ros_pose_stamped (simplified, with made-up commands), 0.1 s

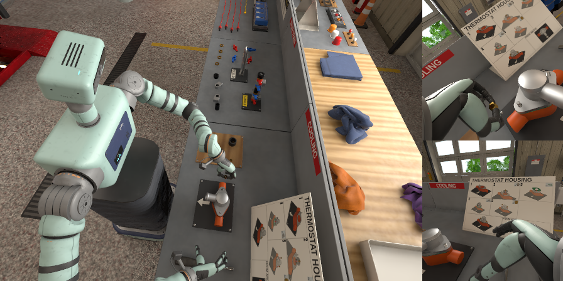R 470 -294 955, 7 70 -71, 100 -10 0, 81, tips 13 -10 103, 18 89 104, 3 90 105. L 502 -1 927, -2 -20 -98, -99 12 0, 4, tips 15 -26 90, 15 -48 92, 6 -37 53. Base. Camera 449 -365 1758, -4 55 -83, 99 12 4
right_pose: {position: {x: 0.4703, y: -0.2939, z: 0.9550}, orientation: {x: -0.684, y: -0.621, z: -0.284, w: 0.257}}
right_gripper: {position: 0.0806}
right_thumb: {thumb_x: 0.0126, thumb_y: -0.0104, thumb_z: 0.1033}
right_index: {index_x: 0.0178, index_y: 0.0890, index_z: 0.1043}
right_middle: {middle_x: 0.0034, middle_y: 0.0896, middle_z: 0.1053}
left_pose: {position: {x: 0.5024, y: -0.0010, z: 0.9273}, orientation: {x: 0.660, y: -0.744, z: 0.069, w: 0.077}}
left_gripper: {position: 0.0037}
left_thumb: {thumb_x: 0.0150, thumb_y: -0.0264, thumb_z: 0.0903}
left_index: {index_x: 0.0153, index_y: -0.0479, index_z: 0.0918}
left_middle: {middle_x: 0.0058, middle_y: -0.0375, middle_z: 0.0526}
base: {forward: 0.0000, left: 0.0000, turn_left: 0.000}

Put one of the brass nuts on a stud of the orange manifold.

right_pose: {position: {x: 0.4701, y: -0.2938, z: 0.9552}, orientation: {x: -0.683, y: -0.621, z: -0.284, w: 0.257}}
right_thumb: {thumb_x: 0.0126, thumb_y: -0.0103, thumb_z: 0.1033}
left_pose: {position: {x: 0.4969, y: -0.0377, z: 0.9212}, orientation: {x: 0.688, y: -0.718, z: 0.071, w: 0.076}}
left_gripper: {position: 0.0000}
left_thumb: {thumb_x: 0.0157, thumb_y: -0.0323, thumb_z: 0.0880}
left_index: {index_x: 0.0164, index_y: -0.0422, index_z: 0.0891}
left_middle: {middle_x: 0.0058, middle_y: -0.0370, middle_z: 0.0533}
base: {forward: 0.0000, left: 0.0001, turn_left: 0.000}
